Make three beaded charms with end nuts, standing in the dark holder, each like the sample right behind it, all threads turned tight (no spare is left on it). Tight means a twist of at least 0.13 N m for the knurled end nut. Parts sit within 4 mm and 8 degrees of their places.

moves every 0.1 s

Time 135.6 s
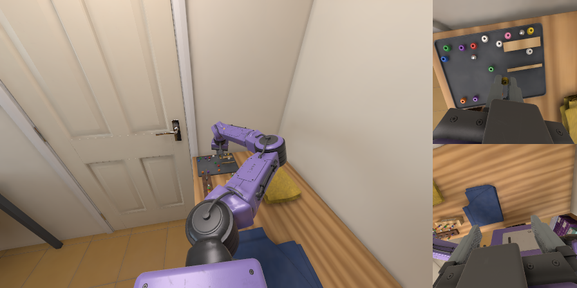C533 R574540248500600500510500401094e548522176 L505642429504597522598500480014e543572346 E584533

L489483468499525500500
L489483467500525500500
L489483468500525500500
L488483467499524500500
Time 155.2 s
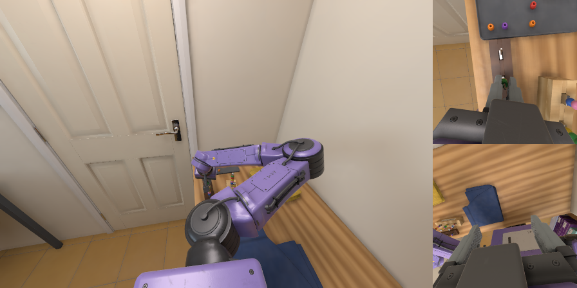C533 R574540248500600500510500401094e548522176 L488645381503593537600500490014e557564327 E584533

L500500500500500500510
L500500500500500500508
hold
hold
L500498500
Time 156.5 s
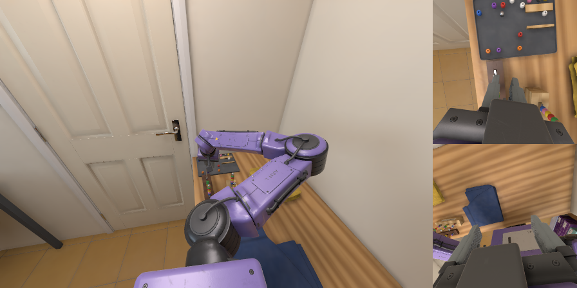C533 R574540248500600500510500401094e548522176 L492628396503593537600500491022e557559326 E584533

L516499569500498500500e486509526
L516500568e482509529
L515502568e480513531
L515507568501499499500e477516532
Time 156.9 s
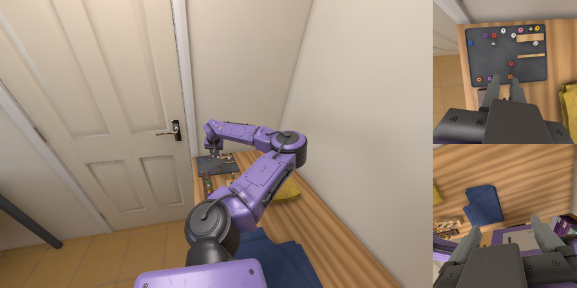C533 R574540248500600500510500401094e548522176 L498629420502593536600500492022e551563336 E584533

L515515566
L516525562501499500500
L516537555502499500500
L516545547502498500500e476534525
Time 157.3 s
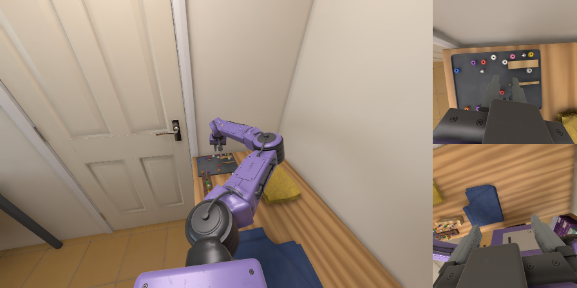C533 R574540248500600500510500401094e548522176 L503638441502593536600500494022e542570347 E584533

L514543542e474534523
L513536538e472531521
L510524531e474522517
L506515522e479516513
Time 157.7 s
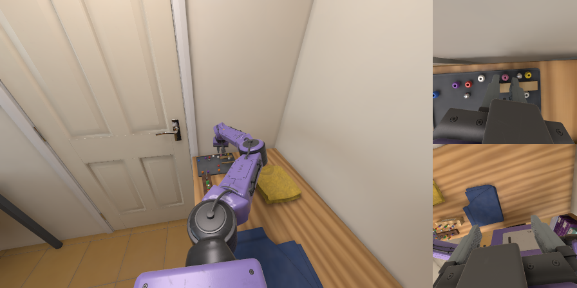C533 R574540248500600500510500401094e548522176 L507650453501593537600501495022e532581354 E584533

L503506512
hold
hold
hold
hold
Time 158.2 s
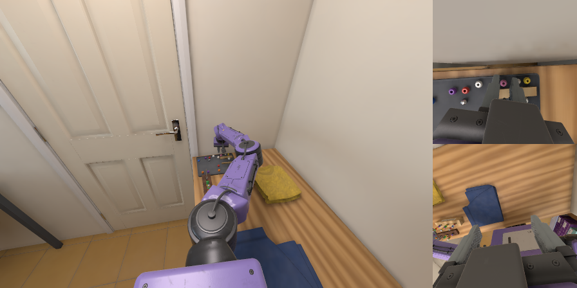C533 R574540248500600500510500401094e548522176 L508651456502593537600500495022e529583356 E584533

L500508500
L501516500
L501521500
L500519500
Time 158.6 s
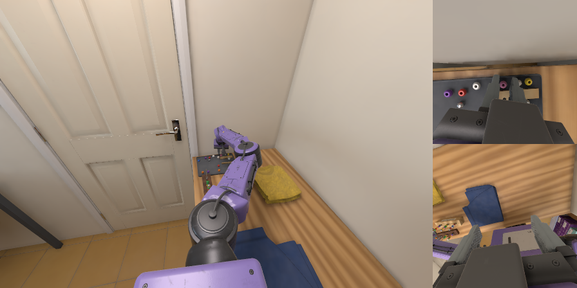C533 R574540248500600500510500401094e548522176 L508655456502593538600500495022e528585356 E584533

L500512500
L500505500
hold
L500500499500499500489
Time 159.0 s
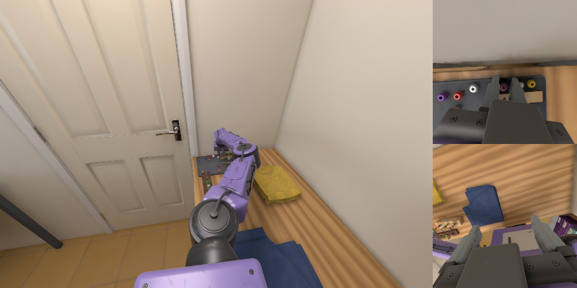C533 R574540248500600500510500401094e548522176 L508658456502593538600500495022e528586356 E584533

hold
L500500500
hold
hold
L500500500500500500495
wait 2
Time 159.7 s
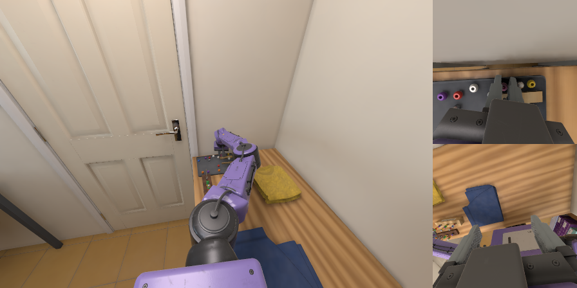C533 R574540248500600500510500401094e548522176 L508658456502593538600500496015e528586356 E584533

L500493500
L499484498
L497472488500502500500e516483493
L494464475500503500500e527475486
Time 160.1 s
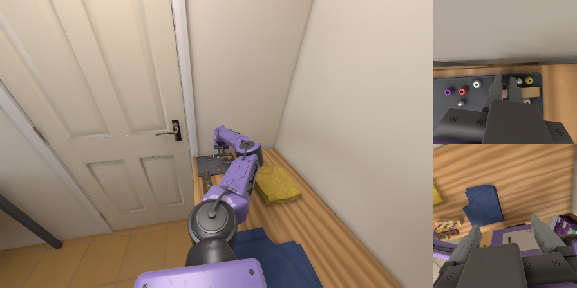C533 R574540248500600500510500401094e548522176 L508653454502593538600500494015e530583355 E584533

L490463459500504500500e535469479
L487466447500505500500e537467473
L484471439499506500500e534469471
L483473437499507500500
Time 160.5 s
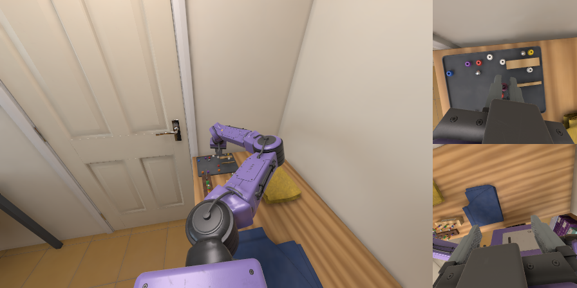C533 R574540248500600500510500401094e548522176 L503641436505592538599500488015e542573347 E584533

L483474436499507500500
L484474436499507500500e520474472
L484476435499507500500e518477472
L483479434499507500500e516480473
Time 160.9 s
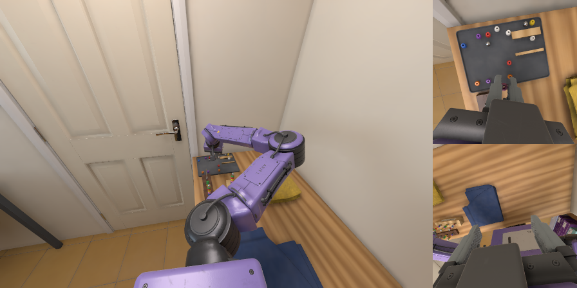C533 R574540248500600500510500401094e548522176 L497632414508592538598500480015e550563336 E584533

L483485434499507500500e513482475
L483492434499506500500e510485478
L484497438499506500500e509490482
L486501445499505500500
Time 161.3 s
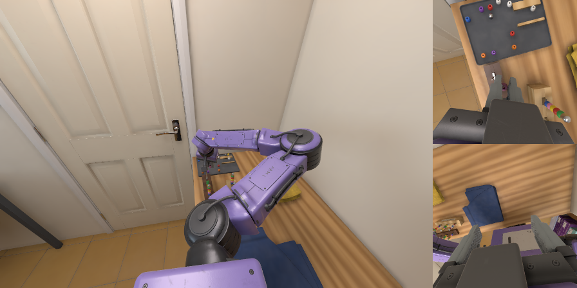C533 R574540248500600500510500401094e548522176 L491629391510592537596500473015e554557328 E584533

L490501459499504500500
L493502473499503500500
L496501486
hold
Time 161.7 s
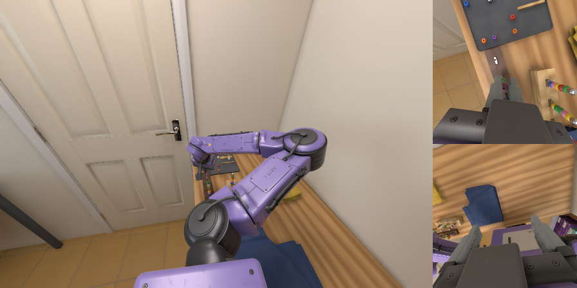C533 R574540248500600500510500401094e548522176 L489629382512593536595500470015e555556326 E584533

hold
hold
L500505499
L500510499
L499514499
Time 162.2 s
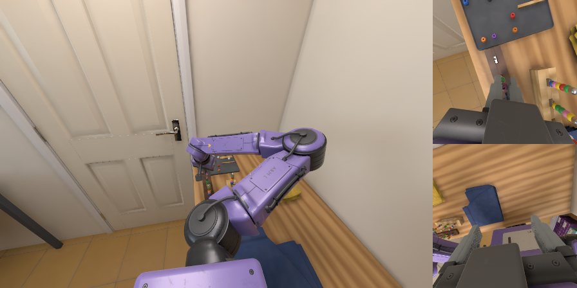C533 R574540248500600500510500401094e548522176 L489631382512593536595500469015e555556327 E584533

L499516500
L500518500e500509506
L500520500
L500519500
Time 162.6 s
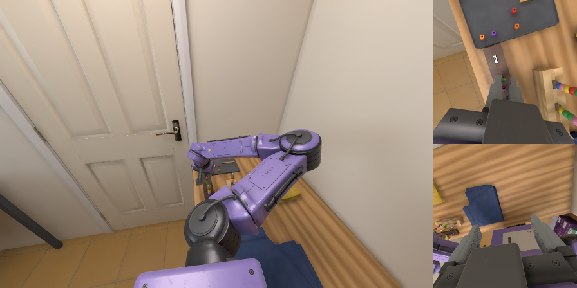C533 R574540248500600500510500401094e548522176 L489637382512593536595500470015e554558329 E584533

L500517500
L500511499
hold
hold
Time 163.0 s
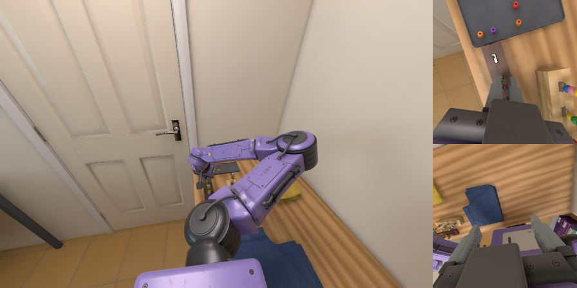C533 R574540248500600500510500401094e548522176 L489641382512593536595500470015e554560330 E584533

hold
hold
L500500500500500500510
L500500500500500500504
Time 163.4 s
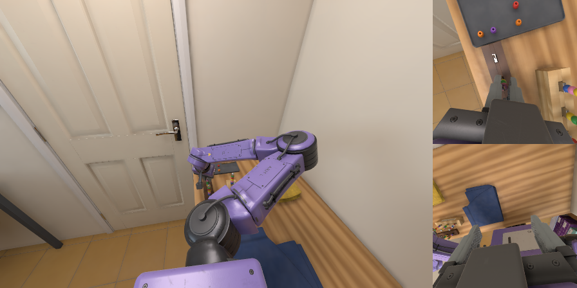C533 R574540248500600500510500401094e548522176 L489641382512593536595500470025e554560330 E584533

hold
hold
L500496500
L500489500
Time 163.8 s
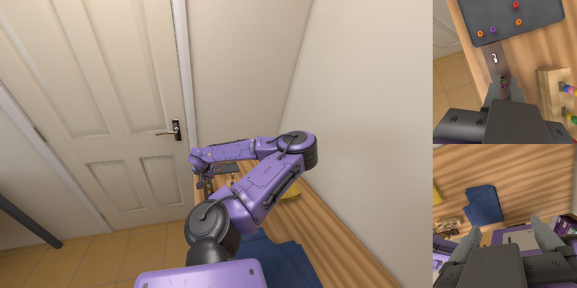C533 R574540248500600500510500401094e548522176 L489641382512593536595500470019e554560330 E584533

L501476503
L504463508e504490488
L510462522500501501500e504493489
L518475540501501501500e503500496
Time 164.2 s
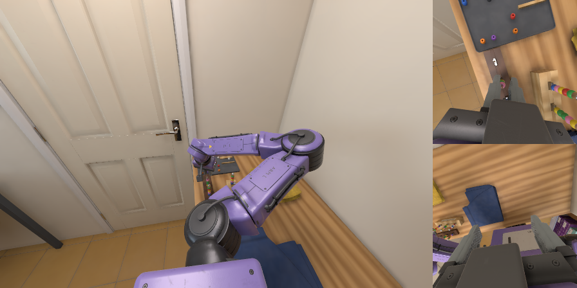C533 R574540248500600500510500401094e548522176 L490631385511593536595500469019e555557327 E584533

L524490556501502502500e499505505
L526498564502502502500e496509512
L526501567e493511517
L525501566503501501500e491513520
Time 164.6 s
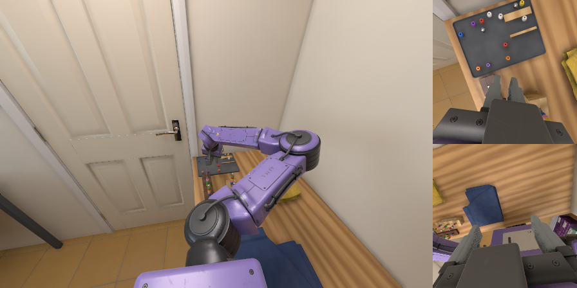C533 R574540248500600500510500401094e548522176 L499628405510593537595503467019e554559330 E584533

L525503566503501501500e488515523
L525506565503502502500e486518525
L526514564e484522526
L526522561503502502500e482525527
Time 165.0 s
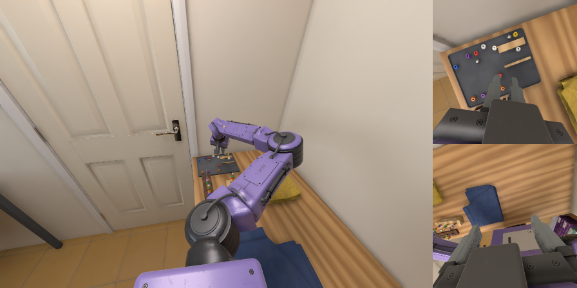C533 R574540248500600500510500401094e548522176 L508630428509592538594505466019e549565339 E584533

L526531557e481529525
L526539551503501501500e480534524
L525541546503501501500e478535523
L522537542503501501500e476534521
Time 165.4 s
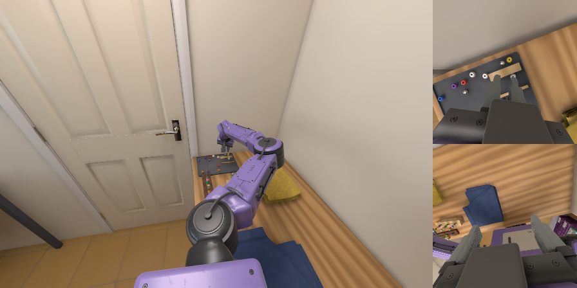C533 R574540248500600500510500401094e548522176 L517642447507591540593508464019e542576348 E584533

L518528536
L512518526502501500500
L507509516
hold
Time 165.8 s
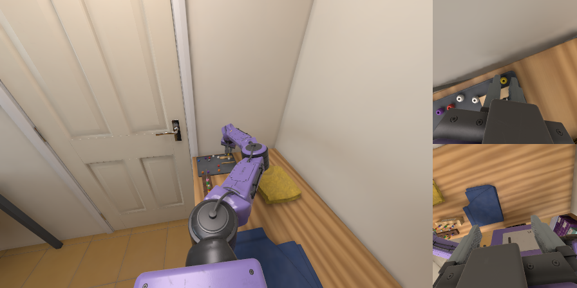C533 R574540248500600500510500401094e549522176 L522651457507591541593509464019e534584353 E584533

hold
hold
L500500500
hold
L500503501
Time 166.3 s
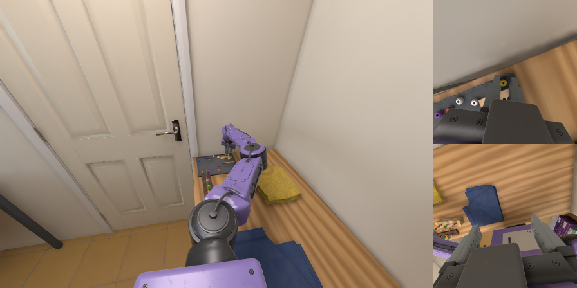C533 R574540248500600500510500401094e548522176 L522651458507591542593509463019e533585354 E584533

L500509503500501500500
L499514503
L499516503
L499515501
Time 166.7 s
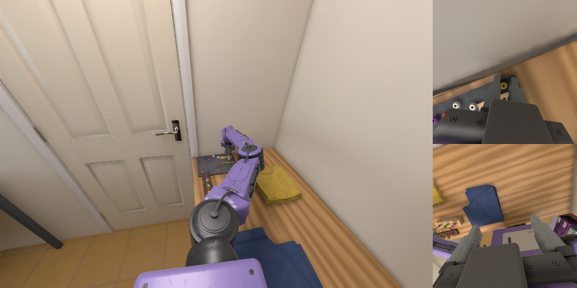C533 R574540248500600500510500401094e549522176 L522655459508591542592509463019e531587355 E584533

L500512501
L500508500
hold
hold
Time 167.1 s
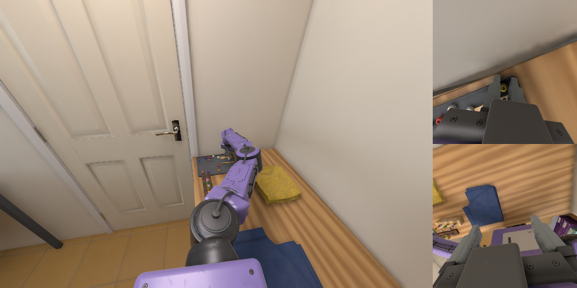C533 R574540248500600500510500401094e548522176 L522658459508591542592509463019e530589355 E584533

hold
L499500499
L499500498500500500492
hold
hold
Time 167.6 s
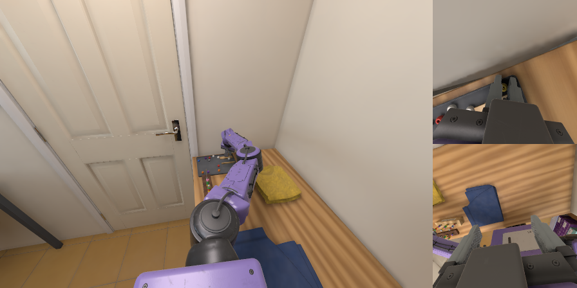C533 R574540248500600500510500401094e549522176 L522658459508591542592509463015e530589355 E584533

hold
L500493500500500500496
L499485498
L496474491e516484491
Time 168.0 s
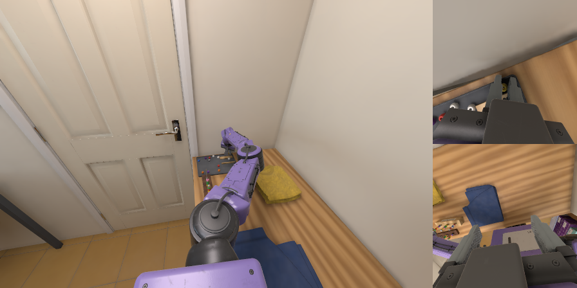C533 R574540248500600500510500401094e549522176 L522656458508591542592509463015e531587355 E584533

L492466480500501500500e525476485
L486466465e534471478
L480470452500502500500e536469473
L476476444500502500500e533471472
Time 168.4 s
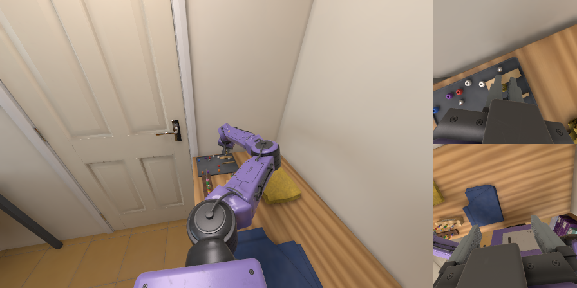C533 R574540248500600500510500401094e548522176 L516644446509590542592509461015e541578348 E584533

L475478441499502500500e528471471
L475479441499502500500e523472472
L476479441499502500500e519473473
L476479441499502500500e515475475
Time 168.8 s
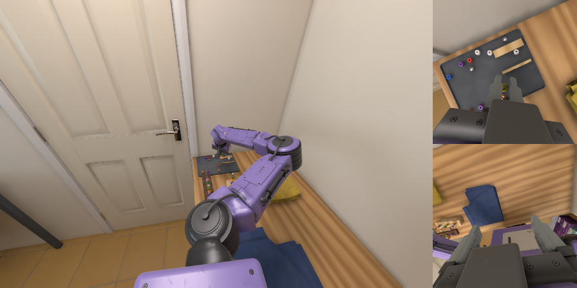C533 R574540248500600500510500401094e548521176 L509637428510590542591509459015e550568338 E584533

L475479441499502500500e512478477
L475480441499503500500e511482478
L475483440e508483480
L475488440499502500500e506484482
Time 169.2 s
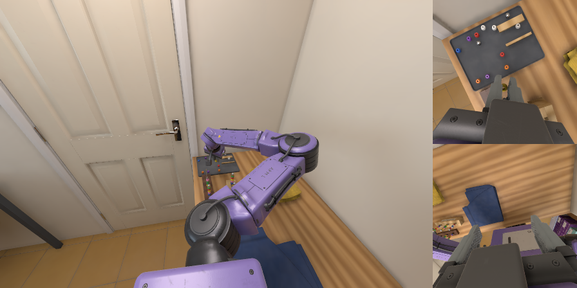C533 R574540248500600500510500401094e548522176 L499630405511590542590509457015e555561330 E584533

L475493440498502500500e504487486
L477498445499502500500e501491491
L480500452499502500500e500494495
L485502465e500496497
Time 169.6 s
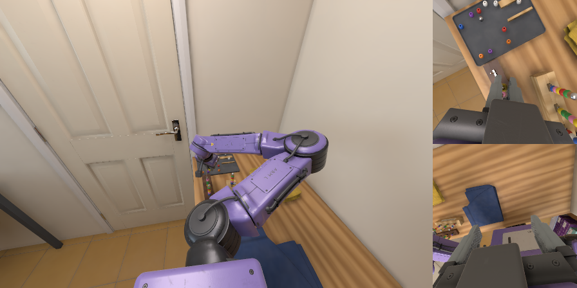C533 R574540248500600500510500401094e548522176 L491629387513590541589508455015e556557326 E584533

L490501476499501500500e498498500
L495501488
hold
hold
hold
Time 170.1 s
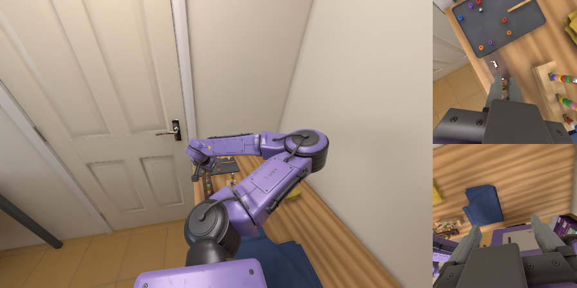C533 R574540248500600500510500401094e548522176 L490629382513591540588508454015e556556325 E584533

L500504499
L499509499
L499513499
L499515499
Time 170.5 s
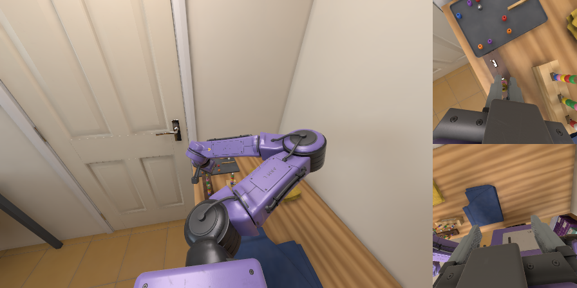C533 R574540248500600500510500401094e548522176 L489632382513591540588508454015e555557326 E584533

L500514500
L500514499
L500512500
L500511500
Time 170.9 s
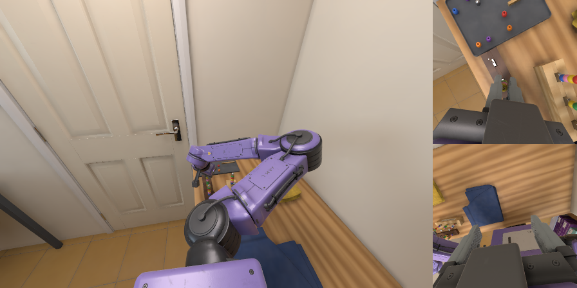C533 R574540248500600500510500401094e548522176 L489637382513591541588508454015e555558328 E584533

L500507500
hold
hold
hold
